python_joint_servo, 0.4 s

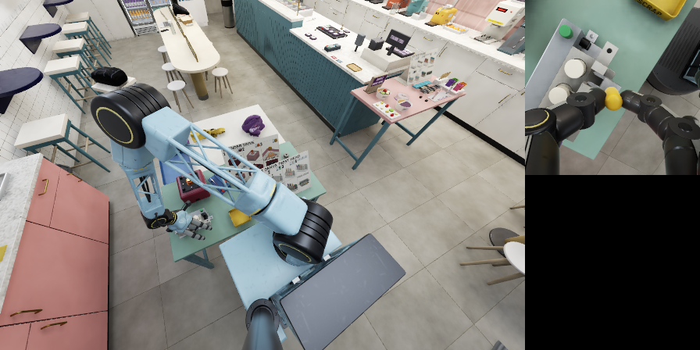R joints -32 57 18 114 122 -35 75, 453 341 211, 5 -28 -96, -92 -40 7, 11, tips 0 -18 174, 30 95 177, 0 17 177, -30 94 176. Torso joints 867. Base. Camera 1 168 1165, 47 -28 -84, -51 -86 0
arm.servo_j([-0.564, 0.993, 0.322, 1.991, 2.128, -0.615, 1.313])
arm.gripper.move(0.011)
arm.move_thumb(0.000, -0.018, 0.174)
arm.move_index(0.030, 0.095, 0.177)
arm.move_middle(0.000, 0.017, 0.177)
arm.move_ring(-0.030, 0.094, 0.176)
torso.move(0.867)
base.move(0.000, 0.000, 0.000)

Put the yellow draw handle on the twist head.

arm.servo_j([-0.530, 1.002, 0.329, 1.956, 2.134, -0.635, 1.265])
arm.gripper.move(0.000)
arm.move_thumb(0.000, 0.008, 0.161)
arm.move_index(0.030, 0.094, 0.177)
arm.move_middle(0.000, -0.025, 0.152)
